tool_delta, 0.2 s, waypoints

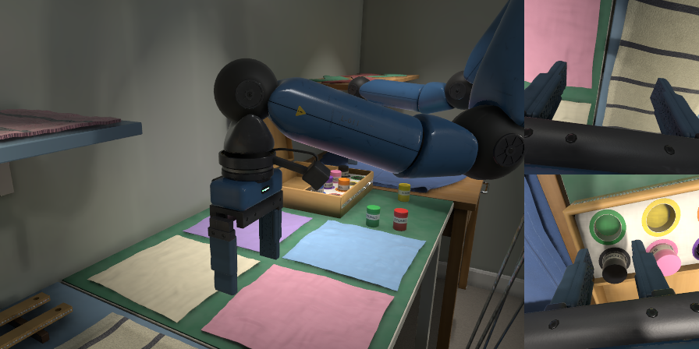R 301 316 1284, 0 100 0, -52 0 -86, 44. L -19 260 481, 0 100 0, -52 0 -85, 94. Base. Camera 426, 0 27 96, 100 1 0

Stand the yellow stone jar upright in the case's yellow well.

R541503500500501500500 L500500500 B500500500
